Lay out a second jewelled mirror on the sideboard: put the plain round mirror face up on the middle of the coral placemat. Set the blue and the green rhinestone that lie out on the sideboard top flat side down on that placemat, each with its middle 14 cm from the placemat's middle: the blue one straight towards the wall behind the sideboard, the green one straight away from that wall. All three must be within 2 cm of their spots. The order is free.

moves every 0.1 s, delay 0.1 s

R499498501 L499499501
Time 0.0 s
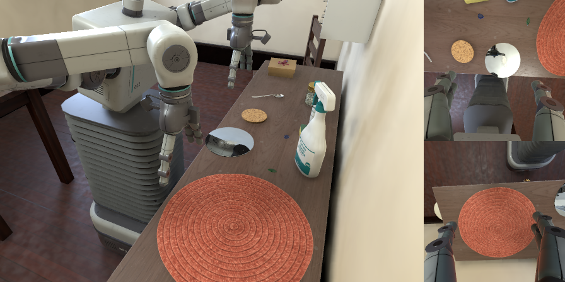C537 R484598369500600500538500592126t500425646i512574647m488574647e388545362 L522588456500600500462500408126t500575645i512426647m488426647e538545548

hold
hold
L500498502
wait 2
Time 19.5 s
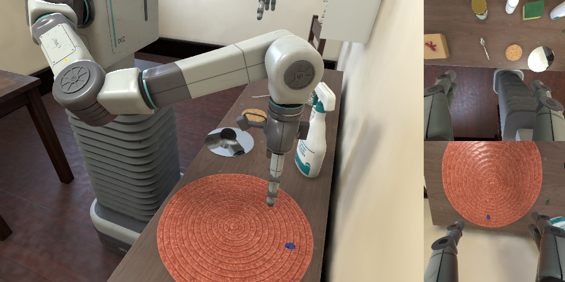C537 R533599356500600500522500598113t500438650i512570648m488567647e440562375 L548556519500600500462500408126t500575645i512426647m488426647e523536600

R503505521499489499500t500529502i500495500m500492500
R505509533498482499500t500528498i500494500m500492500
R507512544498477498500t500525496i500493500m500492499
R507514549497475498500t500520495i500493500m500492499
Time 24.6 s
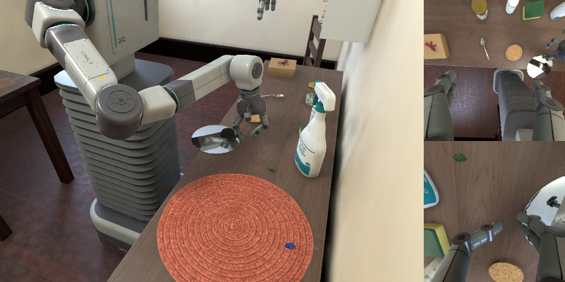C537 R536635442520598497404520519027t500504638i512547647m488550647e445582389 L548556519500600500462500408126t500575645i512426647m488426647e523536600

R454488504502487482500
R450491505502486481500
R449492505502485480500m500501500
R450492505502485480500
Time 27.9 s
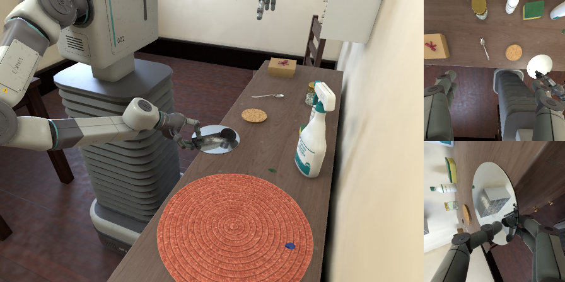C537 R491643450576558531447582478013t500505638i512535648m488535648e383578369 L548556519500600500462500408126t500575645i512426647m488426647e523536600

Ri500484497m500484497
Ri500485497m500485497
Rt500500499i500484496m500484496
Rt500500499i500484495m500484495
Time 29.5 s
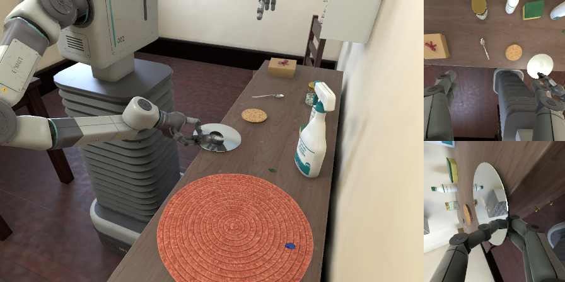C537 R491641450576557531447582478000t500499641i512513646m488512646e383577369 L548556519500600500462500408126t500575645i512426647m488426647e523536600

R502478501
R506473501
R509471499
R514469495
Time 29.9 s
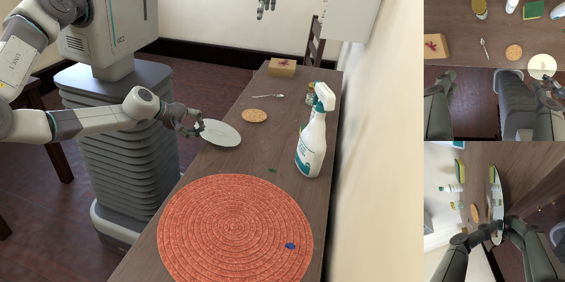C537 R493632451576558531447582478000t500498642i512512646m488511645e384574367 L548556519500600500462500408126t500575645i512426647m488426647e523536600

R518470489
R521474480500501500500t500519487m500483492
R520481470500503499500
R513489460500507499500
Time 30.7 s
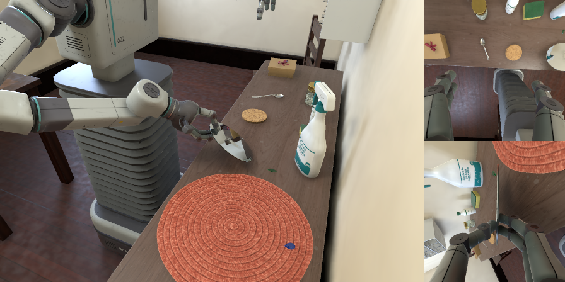C537 R504619424580557520444582486000t500497642i512512645m488511645e382560363 L548556518500600500462500408126t500575645i512426647m488426647e523536600

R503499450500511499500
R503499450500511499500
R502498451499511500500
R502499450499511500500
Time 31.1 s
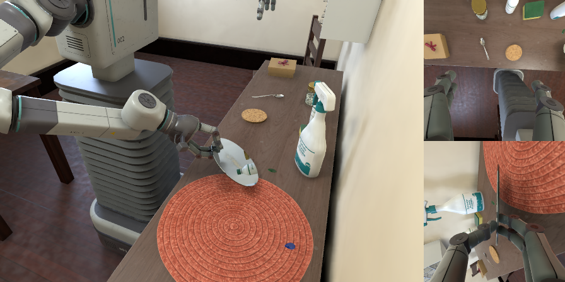C537 R506620402582557507443582496000t500497642i512512645m488511645e376554363 L548556518500600500462500408126t500575645i512426647m488426647e523536600

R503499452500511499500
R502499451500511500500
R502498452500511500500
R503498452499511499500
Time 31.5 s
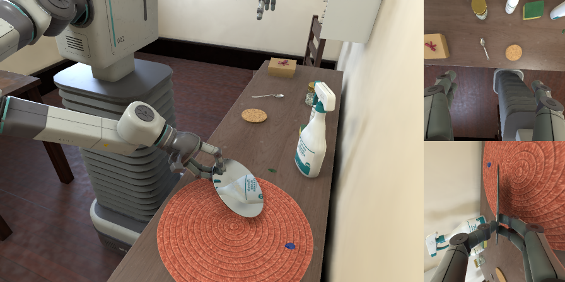C537 R507620380582558494443582505000t500497642i512512645m488511645e374550363 L548556518500600500462500408126t500575645i512426647m488426647e523536600

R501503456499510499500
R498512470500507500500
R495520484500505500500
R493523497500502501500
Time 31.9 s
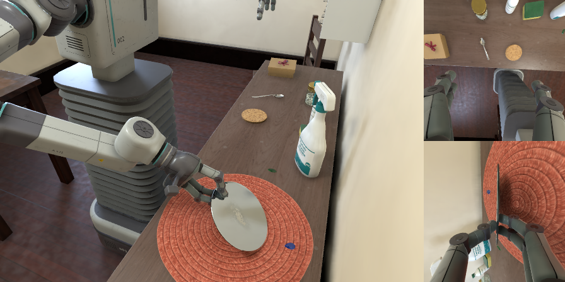C537 R507624363580557483444582512000t500497642i512512645m488511645e374550363 L548556518500600500462500408126t500575645i512426647m488426647e523536600

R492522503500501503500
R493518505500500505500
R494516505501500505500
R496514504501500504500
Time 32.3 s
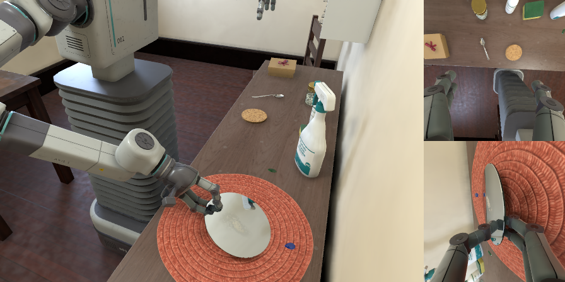C537 R505633364577561483440579513000t500499641i512512646m488512645e375554363 L548556518500600500462500408126t500575645i512426647m488426647e523536600

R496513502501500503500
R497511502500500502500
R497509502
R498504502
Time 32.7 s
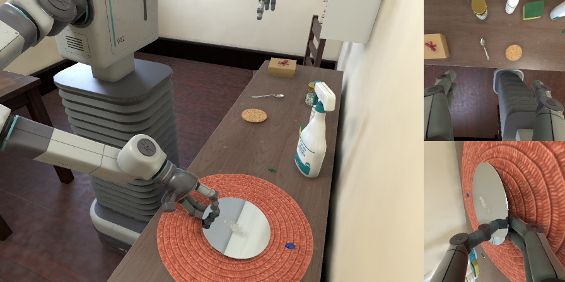C537 R504639365575564484437577514000t500499641i512513646m488512646e377556363 L548556518500600500462500408126t500575645i512426647m488426647e523536600

hold
Rt500517490m500480491
L499499501
Rt500490503i500499500m500499500
Rt500484503i500499500
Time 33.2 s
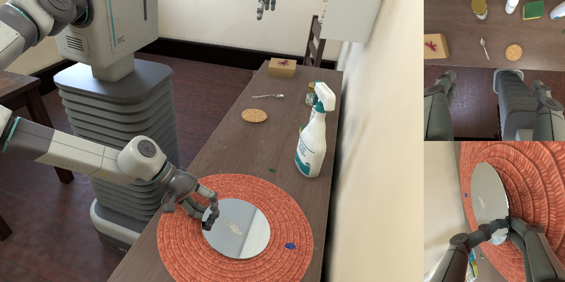C537 R503640365575564483437577514000t500499641i512513646m488512646e377557363 L548556518500600500462500408126t500575645i512426647m488426647e523536600

Rt500484503i500499500
Rt500484502
Rt500482501m500501500
Rt500482501m500501500
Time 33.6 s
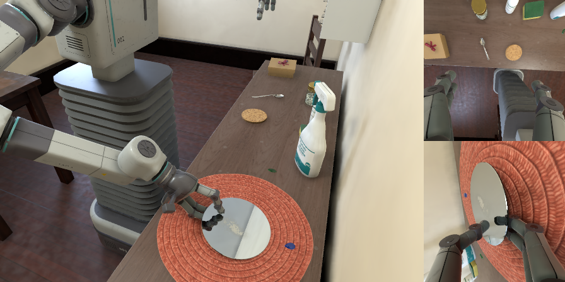C537 R503640365575565483437576514014t500481644i512512646m488512646e377557363 L548556518500600500462500408126t500575645i512426647m488426647e523536600

Rt500482500m500500499
Rt500489500m500500499
Rm500499500
Rm500500501
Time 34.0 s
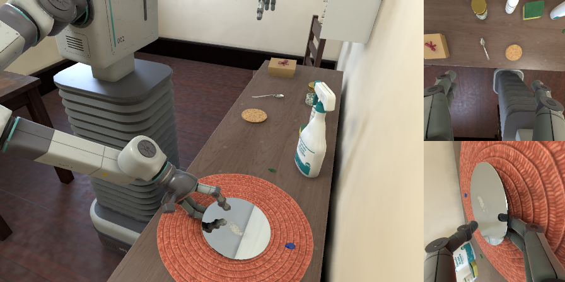C537 R503640365575565483437576514033t500462645i512513646m488512646e377557363 L548556518500600500462500408126t500575645i512426647m488426647e523536600

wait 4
R500498501
hold
hold
hold
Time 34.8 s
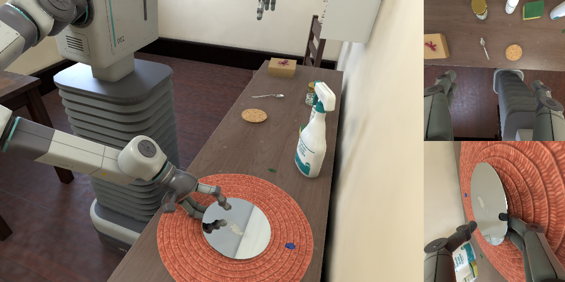C537 R504640365575565483437576514034t500461645i512513646m488513647e377557363 L548556518500600500462500408126t500575645i512426647m488426647e523536600

R499498501501500503500
R499498501502500507500
R498497501502500511500
R497498502503500515500i500500499m500500499
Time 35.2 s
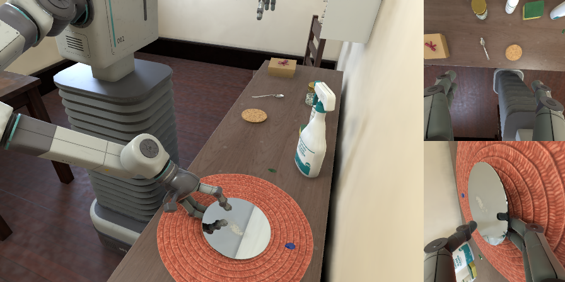C537 R503640365570570485432572516034t500461645i512513646m488513647e378556363 L548556518500600500462500408126t500575645i512426647m488426647e523536600

R497499503503500517500
R497499504504500518500
R496499503504500518500
R496499504504500516500i500499500
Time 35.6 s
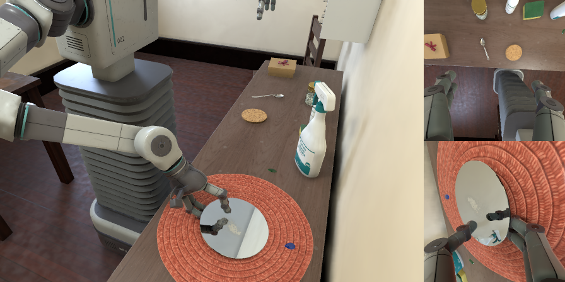C537 R502641365551585489417552519035t500461645i512513646m488513646e382554361 L548556518500600500462500408126t500575645i512426647m488426647e523536600

R496499503502500513500
R496498503501500509500
R495498503501500506500
R495498503501500504500
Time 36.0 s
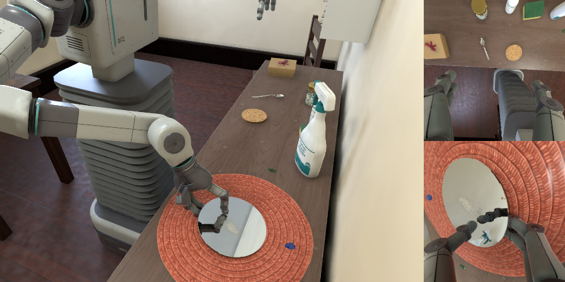C537 R500641367536593492409537520034t500461645i512513646m488513646e388555361 L548556518500600500462500408126t500575645i512426647m488426647e523536600

R494499503
R493499503
R492499503
R492498504
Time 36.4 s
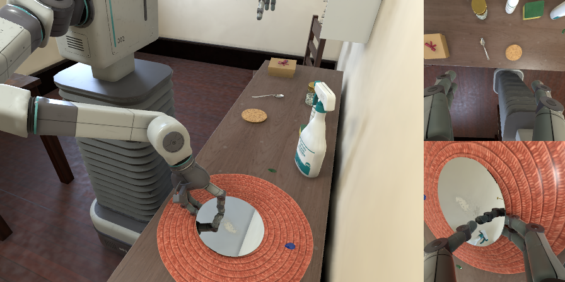C537 R498641368534594493408535520034t500461645i512513646m488513646e387555361 L548556518500600500462500408126t500575645i512426647m488426647e523536600

R492498504
R493497503
R493494503500500501500
R493489504501500502500
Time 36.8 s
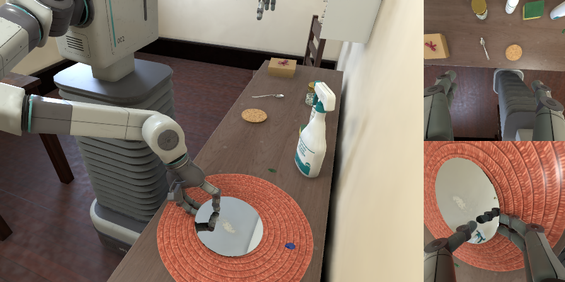C537 R495641369534594493408534520034t500461645i512513646m488513646e385554361 L548556518500600500462500408126t500575645i512426647m488426647e523536600

R494477503501500505500
R495468503501500507500t500499500
R496470503501500506500t500498500
R496478502501500504500t500497501
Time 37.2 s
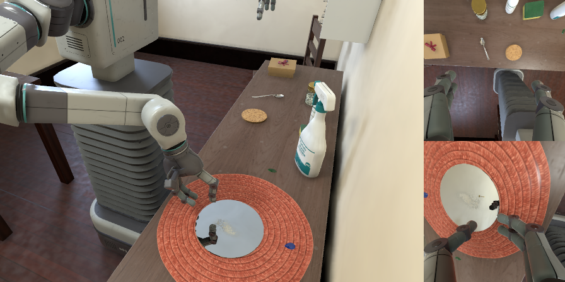C537 R492631370527596494406527521034t500461645i512513646m488513646e384551361 L548556518500600500462500408126t500575645i512426647m488426647e523536600

R497488502501500503500
R499495501
hold
hold
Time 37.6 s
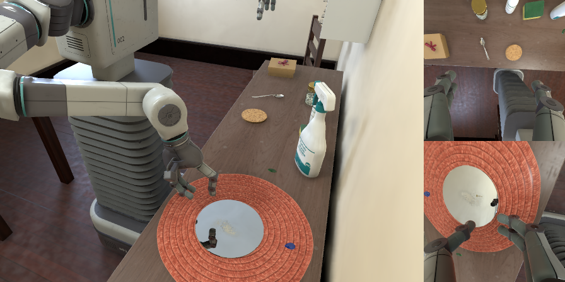C537 R491627370523597495405524521037t500458646i512513646m488513646e384550360 L548556518500600500462500408126t500575645i512426647m488426647e523536600

hold
Rt500495501i500509503m500509503
Rt500485503i500528506m500526506
Rt500474502i500541505m500548504
Rt500473499i500543501m500550499
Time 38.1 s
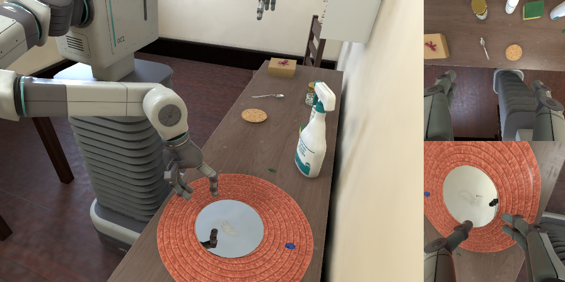C537 R491627370523597495405524521061t500449648i512528651m488527650e384550360 L548556518500600500462500408126t500575645i512426647m488426647e523536600

Ri500537495m500536495
Rt500491498i500525495m500521495
Rt500497499i500514496
Rt500498499
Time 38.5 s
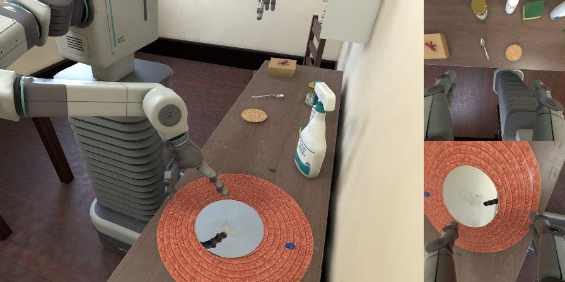C537 R491627370523597495405524521126t500426646i512571648m488571648e384550360 L548556518500600500462500408126t500575645i512426647m488426647e523536600

R500498501500501500500t500502499i500499499m500498499
R505498505501506501500t500507499i500492499m500491499
R512499509502511502500t500512500i500489500m500489500
R520500516503519504500t500512500i500489500m500489500e533512499
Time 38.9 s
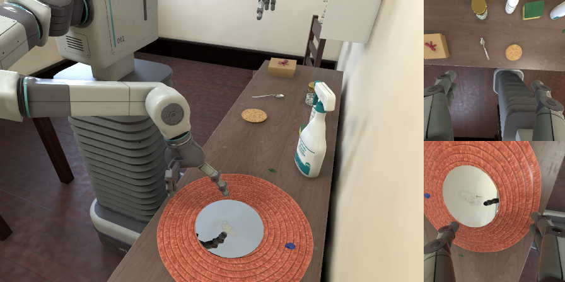C537 R493627372522597495406523527120t500430646i512568647m488568647e385550360 L548556518500600500462500408126t500575645i512426647m488426647e523536600

R526500520504525506500t500509500i500489500m500488500
R530499523504528506500t500506500i500489500m500489500
R531500524505529506500t500505500i500489500m500489500
R531499524505530506500t500505500i500489500m500489500
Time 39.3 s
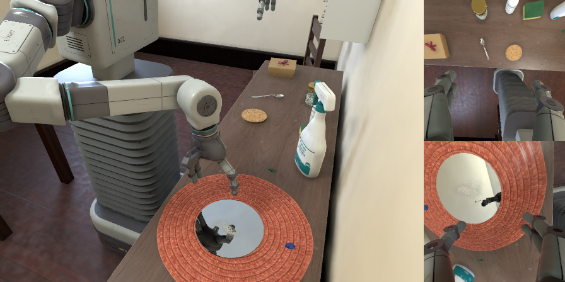C537 R505628380512599495421513560095t500442646i512554647m488554647e401556361 L548556518500600500462500408126t500575645i512426647m488426647e523536600

R531499524504531506500t500506500i500489497m500488496
R532500525503530504500t500508500i500489493m500489492
R532499524503530503500t500509500i500488487m500488486e543509517
R531499524503531502500t500509497i500488486m500488487e540507518
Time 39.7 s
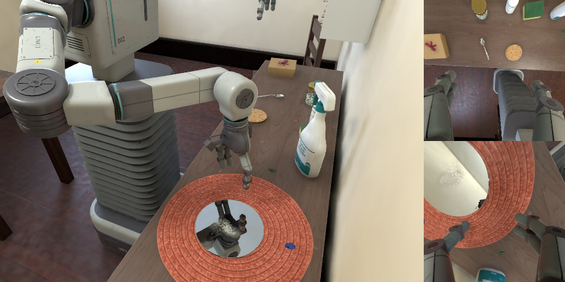C537 R519629390503600498456503590073t500449646i512540643m488539642e421563366 L548556519500600500462500408126t500575645i512426647m488426647e523536600

R531499524502531501500t500509493i500489490m500489491e538507520
R532499525501532501500t500509490i500490495m500489496
R532498524500531500500t500510488i500491499m500494499
R532499525500531499500t500511490i500495500m500495500
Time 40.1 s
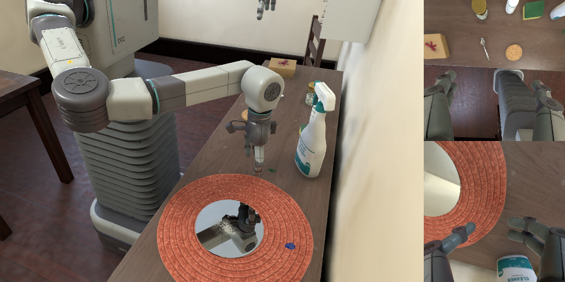C537 R533629401500600500501500600048t500461638i512527631m488526631e437566374 L548556519500600500462500408126t500575645i512426647m488426647e523536600

R530500523500530499500t500509493i500495500m500495500
R525508518500524500500t500507497
R520517512500517500500t500505499
R511520504500509499500t500505500
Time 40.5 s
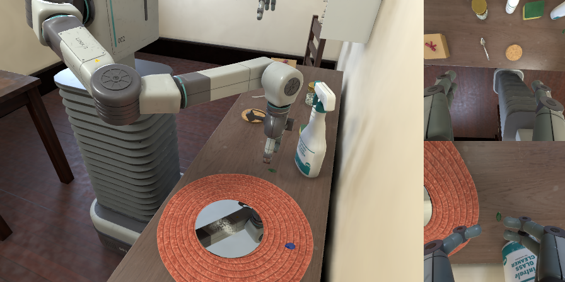C537 R545631409499600500539500592031t500472629i512521631m488521631e450568385 L548556519500600500462500408126t500575645i512426647m488426647e523536600

R505517500
R501509498t500507498i500496498m500496498
Rt500503500i500499500m500500501
Rt500504499i500496499m500496499
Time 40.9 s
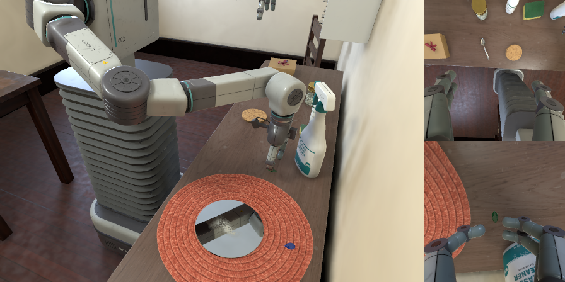C537 R548638410500600500544500590023t500478629i512519630m488519630e453571389 L548556519500600500462500408126t500575645i512426647m488426647e523536600

Rt500500501i500501501m500502501
hold
Ri500502501
R498499500
hold
